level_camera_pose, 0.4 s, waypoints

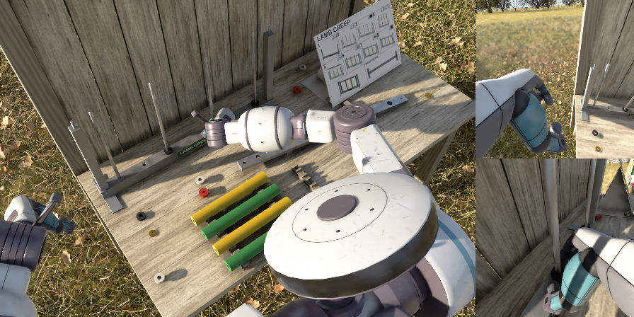R -141 1279 1127, -44 82 36, 63 0 78, 26, tips 24 26 133, 25 91 135, 9 54 93. L -454 892 514, 23 89 40, 86 0 -51, 25, tips 24 -27 133, 25 -90 135, 9 -54 92. Base. Camera 1326, -3 80 60, 100 4 0
R465820532456582536563500578026t500500500i500500500m500500500 L386723378523589540586500449025t500500500i500500500m500500500 B500500500

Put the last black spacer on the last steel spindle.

R466816530456582536563500578026t501500500 L386723378523589540586500449026
